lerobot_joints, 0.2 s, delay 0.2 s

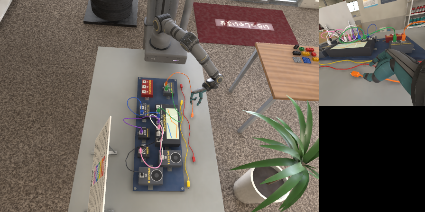R joints -29 71 32 79 91 -94 35, 483 234 51, 80 -14 -59, -17 -99 0, 16, tips 12 19 104, 13 59 106, 5 36 63. Torso joints 580. Base. Camera 1206 -110 1184, -52 9 -85, -1 99 11
{"j1.pos": -29.5, "j2.pos": 70.9, "j3.pos": 32.2, "j4.pos": 79.0, "j5.pos": 91.5, "j6.pos": -93.6, "j7.pos": 35.0, "grip.pos": 19, "thumb_x.pos": 12.4, "thumb_y.pos": 19.5, "thumb_z.pos": 104.2, "index_x.pos": 12.7, "index_y.pos": 58.9, "index_z.pos": 105.6, "middle_x.pos": 5.0, "middle_y.pos": 36.3, "middle_z.pos": 62.7, "t1.pos": 579.8, "forward.pos": 0.0, "left.pos": 0.0, "turn_left.pos": 0.0}

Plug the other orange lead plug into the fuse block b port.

{"j1.pos": -29.3, "j2.pos": 74.8, "j3.pos": 30.8, "j4.pos": 71.7, "j5.pos": 90.3, "j6.pos": -91.7, "j7.pos": 31.0, "grip.pos": 19, "thumb_x.pos": 12.8, "thumb_y.pos": 19.8, "thumb_z.pos": 104.1, "index_x.pos": 12.4, "index_y.pos": 59.1, "index_z.pos": 105.3, "middle_x.pos": 4.9, "middle_y.pos": 36.4, "middle_z.pos": 62.8, "t1.pos": 579.7, "forward.pos": 0.2, "left.pos": 0.1, "turn_left.pos": 0.0}
